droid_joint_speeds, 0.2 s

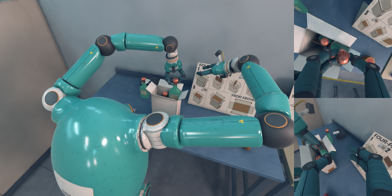R joints 98 110 -79 102 -28 54 -144, 471 -333 1200, 48 70 -53, 82 -57 0, 33, tips 0 -25 145, 12 24 147, -12 24 147. L joints 138 12 -93 63 -58 75 4, 428 -202 1135, 19 -13 -97, 30 -94 18, 17, tips 0 18 145, 12 -16 145, -12 -16 145. Torso joints 475. Base. Camera -283 -349 1624, 69 32 -64, 38 -92 -5

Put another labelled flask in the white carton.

[0.01, 0.02, 0.01, 0.01, 0.00, 0.00, 0.00, 0.74, 0.000, 0.000, 0.000, 0.000, 0.000, 0.000, 0.000, 0.000, 0.000, -0.14, -0.01, -0.18, 0.36, -0.14, -0.37, 0.23, 0.99, 0.000, 0.000, 0.000, 0.000, 0.000, 0.000, 0.000, 0.000, 0.000, -0.001, 0.000, 0.000, 0.00]
